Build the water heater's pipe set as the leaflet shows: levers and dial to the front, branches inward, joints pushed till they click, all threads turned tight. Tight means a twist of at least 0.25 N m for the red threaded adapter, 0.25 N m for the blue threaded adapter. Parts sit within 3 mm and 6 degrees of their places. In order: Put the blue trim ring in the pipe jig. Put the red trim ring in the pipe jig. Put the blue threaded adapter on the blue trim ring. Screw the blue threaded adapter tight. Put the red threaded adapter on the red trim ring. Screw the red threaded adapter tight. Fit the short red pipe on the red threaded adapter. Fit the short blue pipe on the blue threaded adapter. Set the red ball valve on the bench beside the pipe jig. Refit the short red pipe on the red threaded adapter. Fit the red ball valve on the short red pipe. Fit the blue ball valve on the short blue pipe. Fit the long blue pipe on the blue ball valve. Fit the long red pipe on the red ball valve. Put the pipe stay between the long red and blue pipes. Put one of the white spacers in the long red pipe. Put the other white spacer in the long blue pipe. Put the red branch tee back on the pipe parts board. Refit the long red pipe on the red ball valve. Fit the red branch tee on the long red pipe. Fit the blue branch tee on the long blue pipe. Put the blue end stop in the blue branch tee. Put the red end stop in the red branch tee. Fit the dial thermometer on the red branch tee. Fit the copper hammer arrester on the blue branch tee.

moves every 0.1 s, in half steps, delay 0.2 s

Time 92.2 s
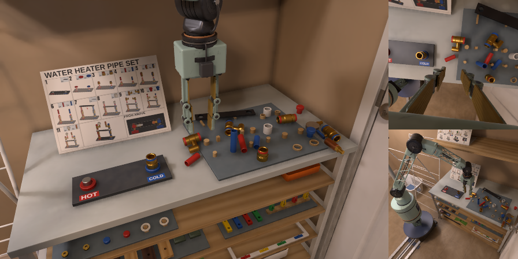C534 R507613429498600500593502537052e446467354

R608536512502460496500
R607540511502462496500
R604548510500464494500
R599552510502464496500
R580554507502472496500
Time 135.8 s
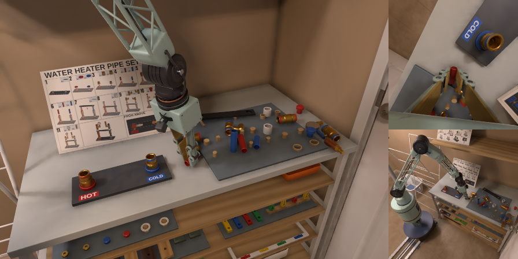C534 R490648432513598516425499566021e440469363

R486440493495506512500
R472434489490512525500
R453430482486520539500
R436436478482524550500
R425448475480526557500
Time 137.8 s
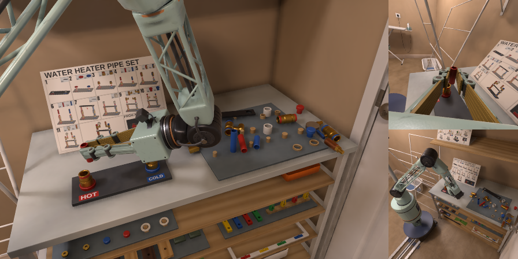C534 R420620407404524516516498599021e470491363

R496516498
R497506500499500498500
hold
R500500500
R503502500
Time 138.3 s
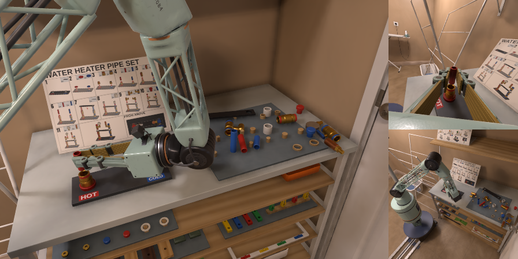C534 R417624406404520517517500599021e472495366

R503510500
R502518499
R500518500
R500514500499500498500
R500512500
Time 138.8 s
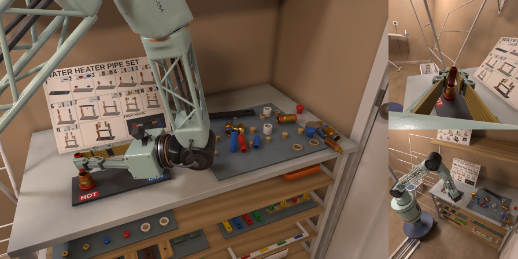C534 R418626406404520517517500599021e473497367

R500510500
R500508500
R500508500
hold
hold
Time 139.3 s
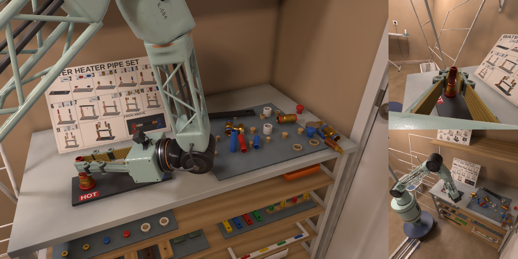C534 R417629406404521517517500599021e474499368

hold
R500508500
R502514499
R503516500
R501514502
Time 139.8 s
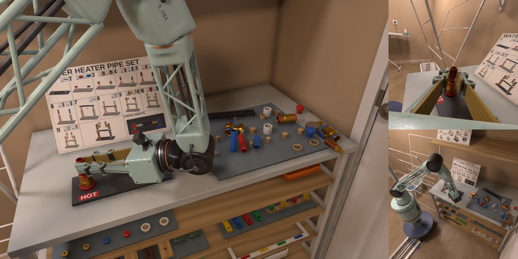C534 R417631406404522517517500599021e475500368

R500512500500500497500
R500512500500500494500
R498514501499500496500
R498516501498500494500
hold
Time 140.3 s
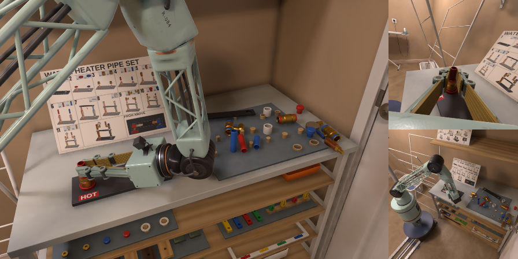C534 R417633406404522517517500598021e475502369

hold
R501508502500500497500
R503502500500500500500
R503500500501500502500
R503498500
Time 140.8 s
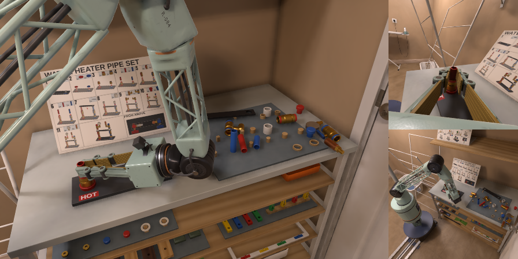C534 R417633406404521517517500598021e475502369

R503496500
R503496500500500500500
hold
hold
R503496500500500503512
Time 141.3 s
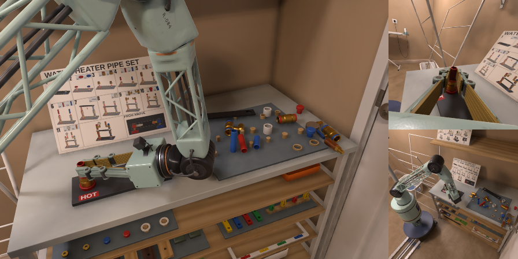C534 R417633406404521517517500598021e475502369

hold
hold
hold
R510500499
R526496496
R550490494502498499500
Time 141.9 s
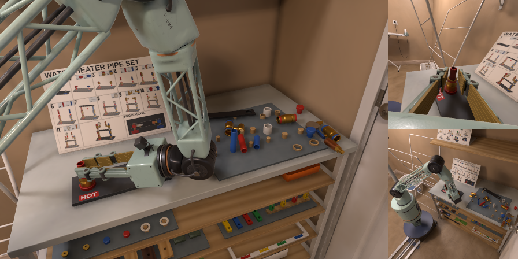C534 R418633406404520517517500598033e476502369

R571482494503496495500
R588476498506490492495
R595472506509482487500
R597472514513474481500
R592472518514472480500
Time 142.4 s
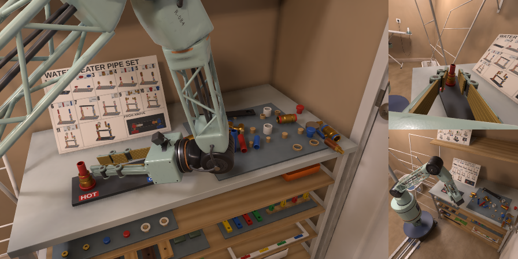C534 R435629404404524513513497599033e480500362

R590474525514472480500
R589476529514472480500
R587476533516472478500
R584480536516472478500
R584480539514472480500
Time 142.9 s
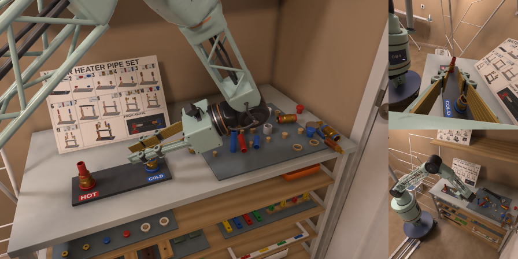C534 R460621410409542494486484598028e477498364

R585484540513472478500
R586486542516472478500
R583486544516472478500
R583490547514472477500
R584494549514472477500
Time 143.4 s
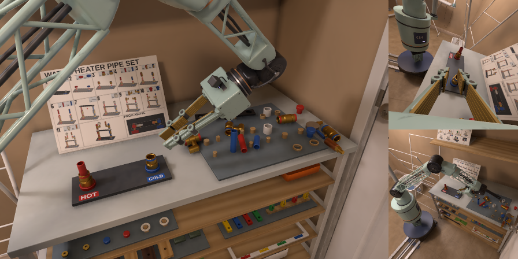C534 R483616420423560479458477588028e476503370

R584496549514472477500
R583500550516472478500
R581502554517472477500
R581506554516472476500
R581508554516470476500
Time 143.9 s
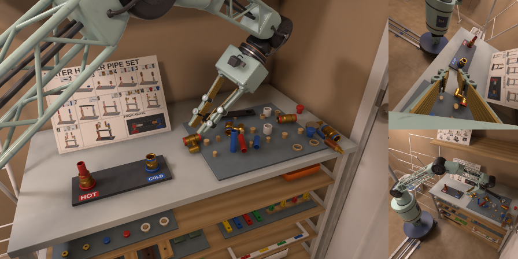C534 R505614433442576471434477571028e476513378

R582512556516470476500
R581518557515472474500
R578522557515472474500
R578526557516470473500
R580530555517470474500
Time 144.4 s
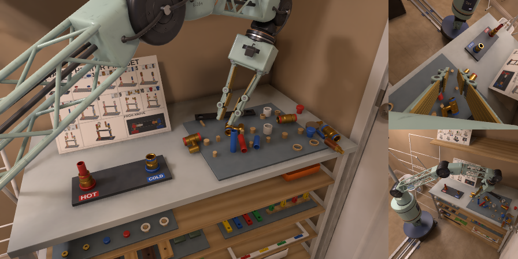C534 R527617447466589470415484550028e477527386

R578534557516472476500
R577544558516474476500
R567550553513480478500
R554550541508486485500
R538550528505492490500
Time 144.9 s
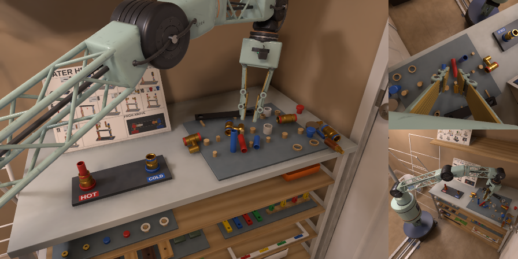C534 R546626461489597477404495526028e479541392

R520540514
R507522505
hold
hold
hold
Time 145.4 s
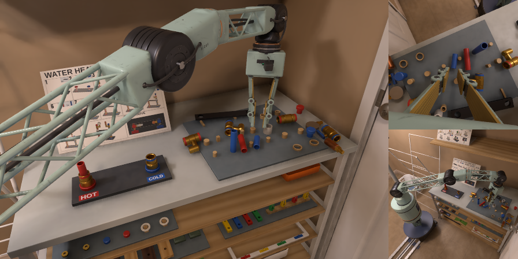C534 R553635465495598479402499522028e480549394

R500500503502500499500
hold
R500500500
hold
hold
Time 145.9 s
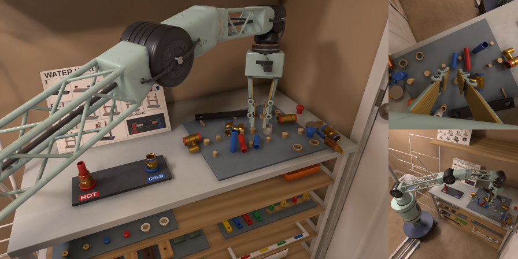C534 R553635465495598479402500522028e480547393

R500512497
R499524496
R499534493
R499534493
R499530493
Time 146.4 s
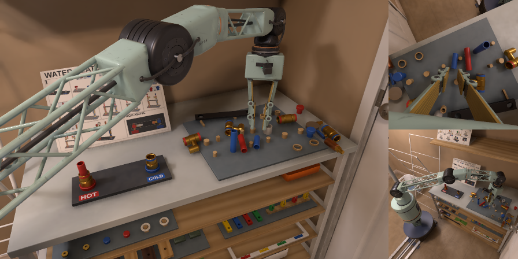C534 R553638464495598479402500522028e480546393

R499522496503500500500
R497516497
R500512497
R500510500
hold
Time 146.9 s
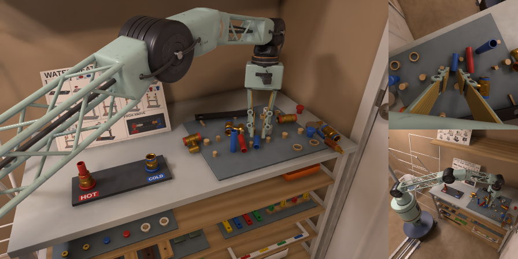C534 R552645463495598480402500522028e480544392

R500500500500500500472
hold
R500500500
hold
hold
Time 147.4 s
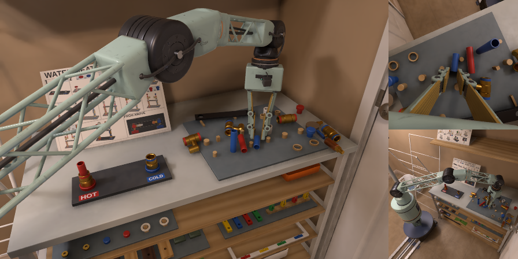C534 R553646463495598480402500522021e480544392

hold
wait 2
R500482500
R496460498500498503500
R485434495502490511500
R474422488504482523500
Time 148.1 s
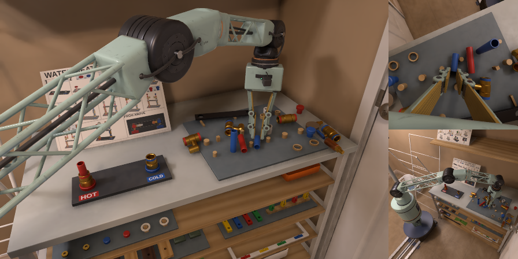C534 R553643463495598480402499521020e480542391

R459416480506472537500
R447422472509466547500
R437432467513462552500
R432436464519462555500
R425442462521464555500
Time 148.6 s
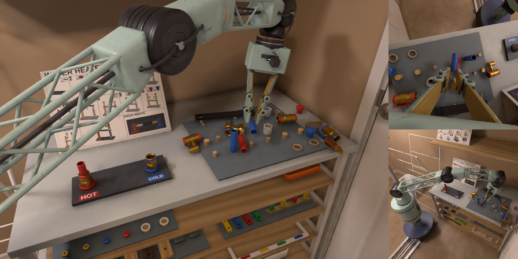C534 R541622458472595484404471494020e483538386

R422446459526466554500
R417452458532468552500
R415456457536472551500
R414462458541476547500
R414468458542480543500
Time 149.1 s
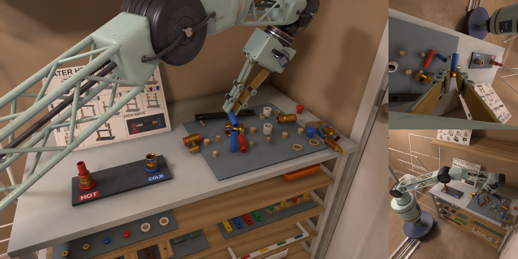C534 R523610449442581491428444459020e487524375

R412476457547484539500
R412482457550488536500
R411488455552492532500
R410496456553494528500
R408506455555498524500
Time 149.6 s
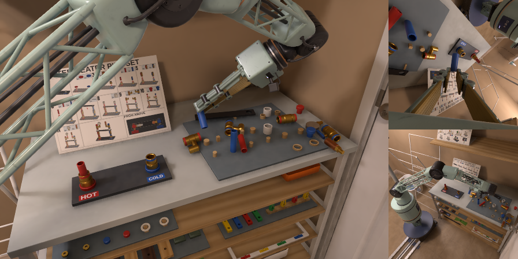C534 R499603438418556510456449426020e485505361

R407514453557502520500
R410524454556506515500
R417534456552508511500
R432544464539506506500
R445548470524502503500
